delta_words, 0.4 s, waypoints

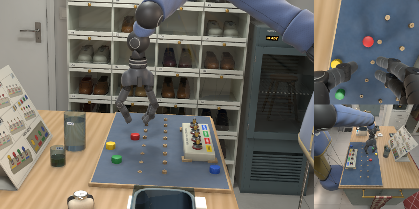R -49 499 1503, 1 100 0, 98 -1 19, 36, tips 0 -30 176, 15 29 178, -15 28 178. Camera 610, 1 29 96, 100 -4 0

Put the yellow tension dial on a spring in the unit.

R left 85 down 41 near 49 ccw 18 close 1t500500500i500500500m500500500
